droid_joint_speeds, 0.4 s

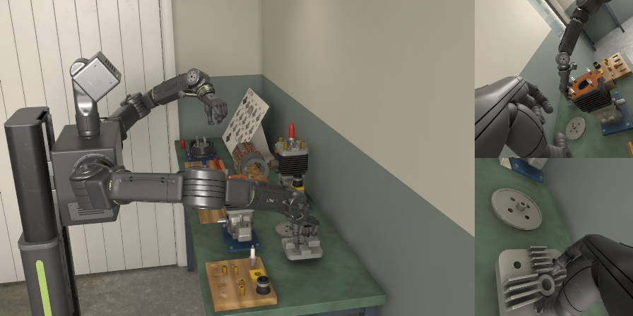R joints 101 36 -123 76 116 -31 -14, 640 -165 52, 0 0 -100, 75 66 0, 24, tips 13 14 105, 13 64 105, 5 37 54, -8 34 48, -18 35 43. L joints 103 76 -77 108 131 -66 -33, 449 229 311, 11 -29 -95, -35 88 -31, 18, tips 14 -18 90, 14 -60 91, 5 -36 62, -8 -34 55, -18 -32 50. Torso joints 621. Base. Camera 230 -1392 776, 17 93 -34, 98 -18 -2

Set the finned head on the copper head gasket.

[0.28, 0.05, 0.06, 0.08, 0.05, -0.27, 0.07, 0.89, 0.000, 0.000, 0.000, 0.000, 0.000, 0.000, 0.000, 0.003, -0.001, -0.002, 0.002, -0.002, 0.000, 0.000, 0.000, 0.00, 0.00, 0.00, 0.00, 0.00, 0.00, 0.00, 0.77, 0.000, 0.000, 0.000, 0.000, 0.000, 0.000, 0.000, 0.000, 0.000, 0.000, 0.000, 0.000, 0.000, 0.000, 0.000, 0.000, 0.000, 0.000, 0.000]
